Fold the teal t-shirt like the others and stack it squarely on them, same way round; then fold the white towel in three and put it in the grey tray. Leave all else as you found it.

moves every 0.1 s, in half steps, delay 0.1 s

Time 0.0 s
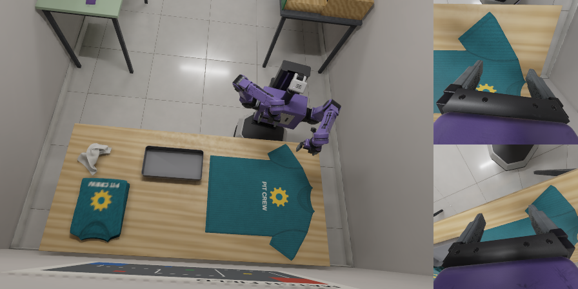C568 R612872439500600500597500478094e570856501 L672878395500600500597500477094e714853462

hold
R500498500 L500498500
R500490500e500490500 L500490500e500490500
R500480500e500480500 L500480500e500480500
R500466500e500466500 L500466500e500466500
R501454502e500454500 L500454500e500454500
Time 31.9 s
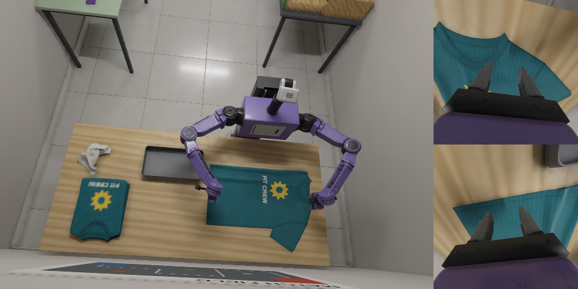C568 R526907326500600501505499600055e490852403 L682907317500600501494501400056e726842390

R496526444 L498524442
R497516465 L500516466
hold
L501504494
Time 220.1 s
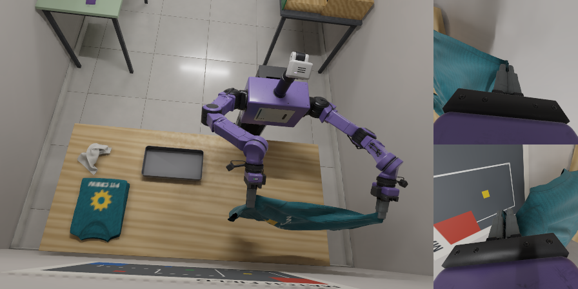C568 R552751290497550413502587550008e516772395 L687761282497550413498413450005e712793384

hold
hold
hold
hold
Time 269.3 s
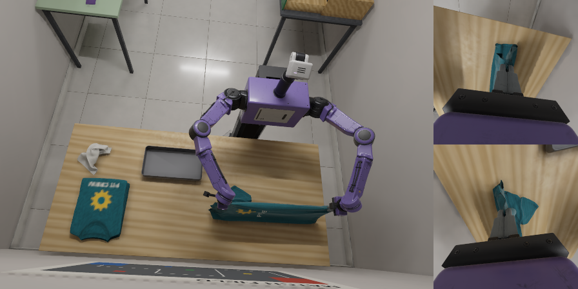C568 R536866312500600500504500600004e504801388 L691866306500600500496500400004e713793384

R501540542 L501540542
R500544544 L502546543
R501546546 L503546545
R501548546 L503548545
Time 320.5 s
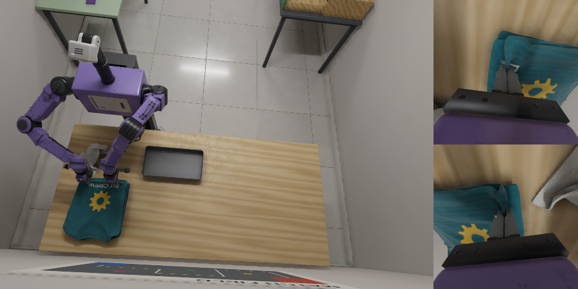C568 R343910348499598478504522597006e276848409 L383911346499597477497477403005e425787381

hold
R500508507
R499506506504500499500
hold
hold
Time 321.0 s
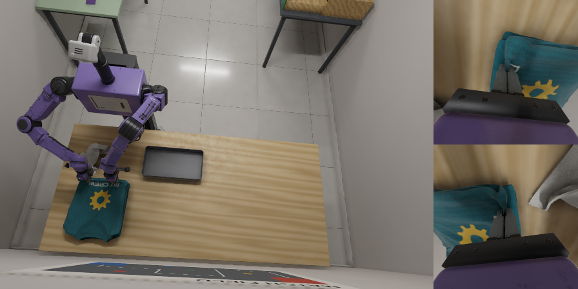C568 R343911349499598478504522597007e275848410 L383911347499598478497478402006e424788381

hold
hold
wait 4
R499500506502500499537 L500498507502500499538
R501496509 L501494509
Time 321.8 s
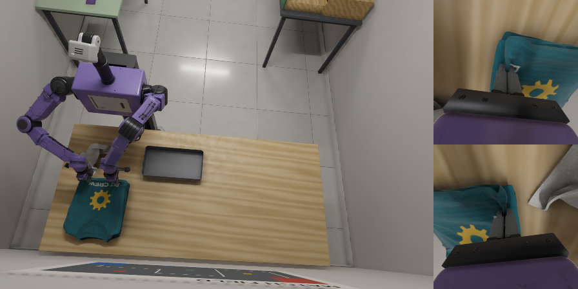C568 R343911349499598479504521598007e275848410 L383911348499598478497478402009e424788381

R500494507
R500492503500500500500 L500492503
hold
R500498500
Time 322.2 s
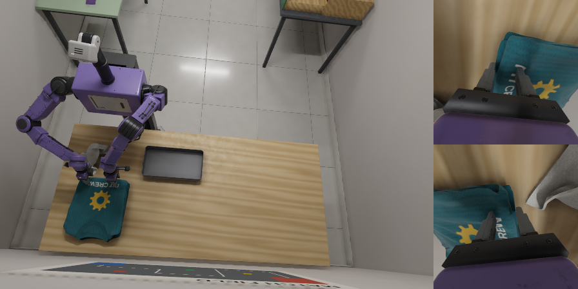C568 R343910351500598479504521598044e275847410 L383911349499598479497479402044e424787381

hold
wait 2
R501484502500502500536 L500486503500500500536
R501468504 L502468506501498502500
R501444509500504500500e492482499 L501444509500496503500e525460511
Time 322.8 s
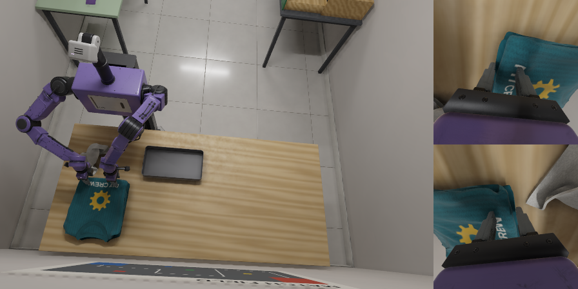C568 R343910351500598479504521598051e275847410 L383910349500598479497479402044e425787381

R501430512500508500500e488476497 L501428512500492503500
R498424511500518497500e489474495 L501422509501482504500
R495424506502530496500e490470493 L505426506504470505500
R488430501504540492500e491472494 L508432501505460506500
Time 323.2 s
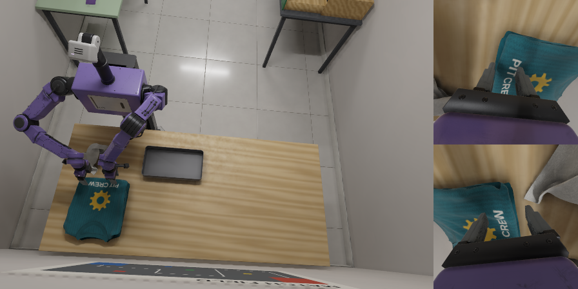C568 R343901352499598479508521597080e273844409 L383901350499598479501479402058e429780383

R486438498504544492500 L510438497505456506500
R485446496506546491500 L515444497505454506500
R482450496504546492500 L518450494506454508500
R479454495504546492500 L521454495506454508500
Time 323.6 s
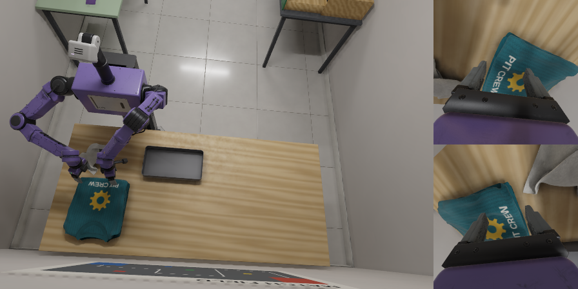C568 R341890352499598481530519594080e271839408 L384890350500598481523481404080e433773386

R478456494504546492500 L523458491506454508500
R477458492504546492500 L524458492505454506500
R477460492506548491500e491478501 L524460492505454506500
R477460492506548491500e491478501 L524458492503454508500
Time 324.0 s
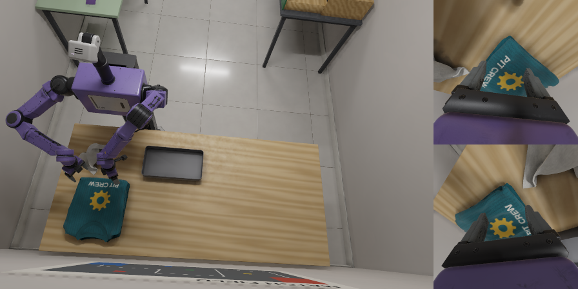C568 R338883351499599483553515584080e270834408 L388884349500599484546486412080e437769389

R478458494504546492500e491482504 L524460492504454509500
R479456495502546493500 L523458491503452508500
R478456494502546493500 L521456492503452508500
R478456494502546493500 L521456492504452505500
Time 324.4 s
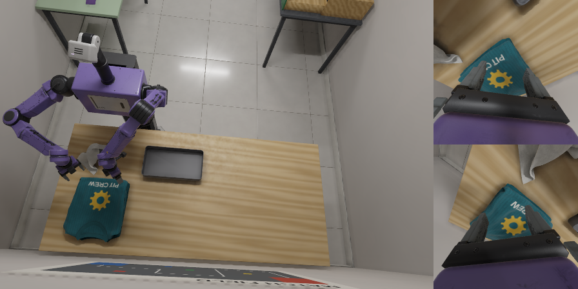C568 R334877350500599486573510568080e268831409 L391877348499599485567490426080e440765392

R477456492502546493500 L521456492504454505500
R478456494504546495500 L521456492504454505500e518480521
R477456492504548495500 L523456491502454506500
R476458495502548496500 L524458492502454506500
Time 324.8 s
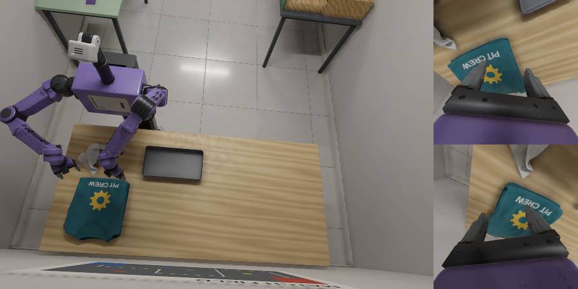C568 R331870349500599487587507548080e267826409 L394870346500599487584493446080e442761396

R475458493501548494500e495478504 L526458491502452506500
R475458493501546494500 L524458492502452506500
R475460493502546493500 L524460492502454506500
R477462492502542493500 L521462492504458505500
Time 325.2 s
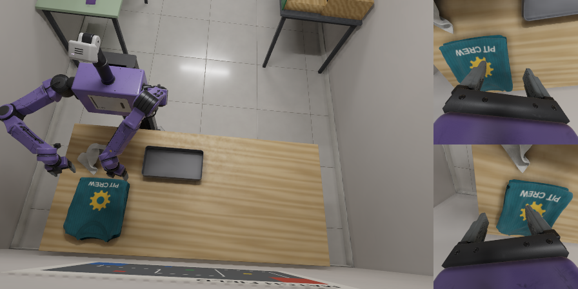C568 R327864348499599488597504524080e266822410 L398864345500599488595497468080e444758399

R478468494502538496500 L521468492504462505500
R484474495500532497500 L517474493502468503500
R488480497500524497500 L514482495501476502500
L509488499
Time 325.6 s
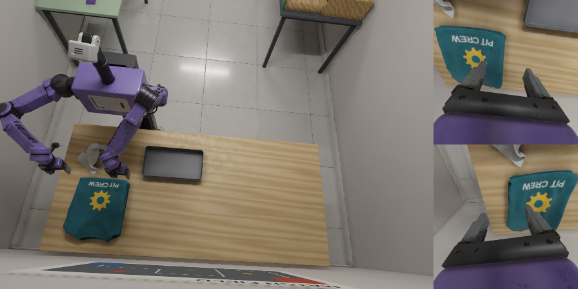C568 R324858347500599489600501503080e265819411 L401858344499599489599500490080e446755402

R497494500502508499500 L504494499500492500500
hold
L500500500
R500500500
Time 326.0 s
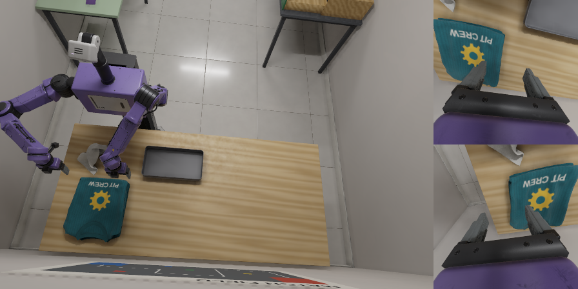C568 R323857347500599490600500496080e265818411 L403857343500599489600500496080e445755404

hold
hold
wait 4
R496506491497500500460
R492514479496500501460
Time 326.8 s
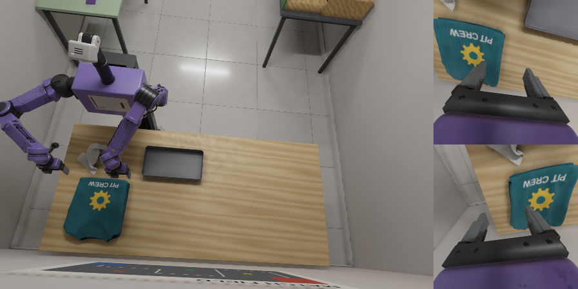C568 R323857347500599490600500496080e265818411 L402857343500599489600500497080e445755404

R484526462493500500460e503522498
R481536447490500500460e509528491
R475546432487500499461e512536489
R472554421486500501500
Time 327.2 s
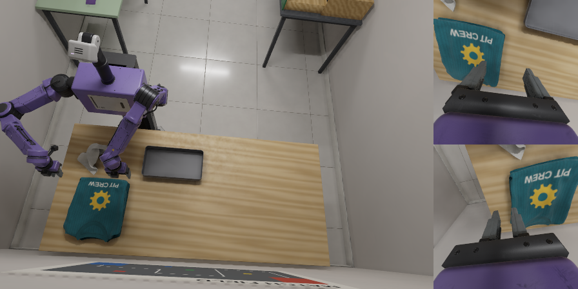C568 R321860342500599487600500496010e265820410 L402857343500599489600500497080e445754404

R471560417483500500500
R473564416481500501500
R475566414481500501500
R477566415481500501500e523540483
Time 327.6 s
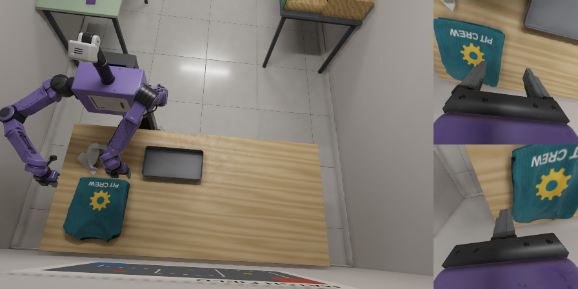C568 R317869330500598480600500496000e267825408 L402857343500599489600500496080e445755404

R479568417481500501500
R480570418481500501500
R480570418481500501500
R483572419481500501500
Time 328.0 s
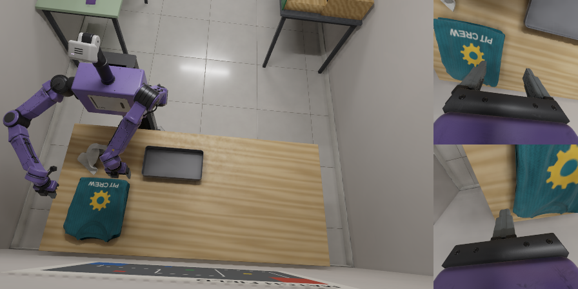C568 R314878319499596472600500496000e271831405 L402857343500599489600500497080e445755404

R486572416481500501500e538538477
R487574415481500501500
R490576415481500501500
R493580419481500501500
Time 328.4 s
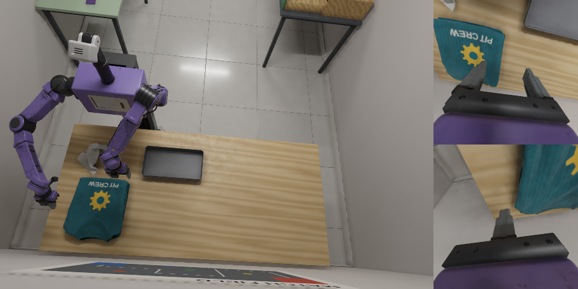C568 R311890304498593463600500496000e277836401 L402857343500599489600500497080e445755404

R497582425481500501500
R502582434481500501500e557536476
R505580449484500499500e553536481
R508574464487498499500
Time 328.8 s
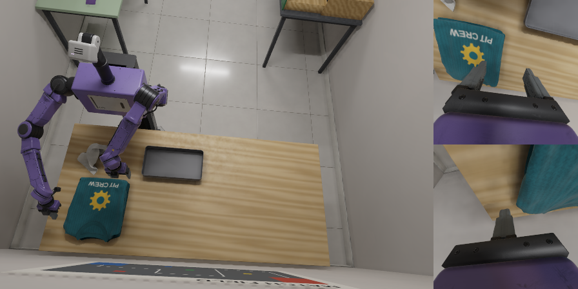C568 R310903292498589455600500496000e285841396 L402857343500599489600500497080e445755404

R508562477
R509548486
R507530492
hold
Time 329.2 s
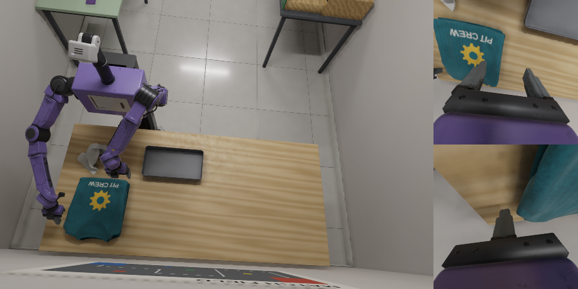C568 R311913288499587450600499497000e292845394 L402857343500599489600500496080e445755404

hold
hold
hold
R503500500
R506500501
